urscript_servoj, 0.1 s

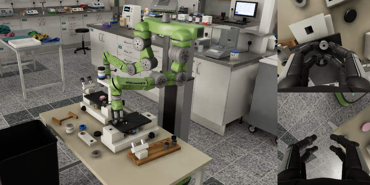R joints 75 -26 78 54 129 136 0, 179 -568 98, 0 0 -100, 58 81 0, 35, tips 18 -26 146, 18 25 147, -18 25 147, -18 -26 147. L joints -6 0 83 20 133 130 -149, 556 151 154, 0 0 -100, -31 -95 0, 19, tips 19 18 147, 18 -18 146, -18 -6 143, -18 6 143. Torso joints 658. Base. Camera 1373 1384 976, -57 -72 -39, -79 62 2
servoj([1.3134, -0.4561, 1.3657, 0.9460, 2.2570, 2.3652, -0.0062]) # right
rq_move(185) # right
set_thumb([0.018, -0.026, 0.146]) # right
set_index([0.018, 0.025, 0.147]) # right
set_middle([-0.018, 0.025, 0.147]) # right
set_ring([-0.018, -0.026, 0.147]) # right
servoj([-0.0966, 0.0062, 1.4485, 0.3444, 2.3254, 2.2631, -2.6066]) # left
rq_move(216) # left
set_thumb([0.019, 0.018, 0.147]) # left
set_index([0.018, -0.018, 0.146]) # left
set_middle([-0.018, -0.006, 0.143]) # left
set_ring([-0.018, 0.006, 0.143]) # left
set_torso([0.658])
set_base([0.000, 0.000, 0.0000])

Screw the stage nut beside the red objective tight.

rq_move(184) # right
set_thumb([0.018, -0.025, 0.147]) # right
servoj([-0.1152, 0.0186, 1.3679, 0.4517, 2.2806, 2.3326, -2.1019]) # left
rq_move(212) # left
set_thumb([0.019, 0.018, 0.146]) # left
set_index([0.018, -0.020, 0.146]) # left
set_middle([-0.018, -0.008, 0.143]) # left
set_ring([-0.018, 0.008, 0.143]) # left
set_base([0.000, 0.000, 0.0001])
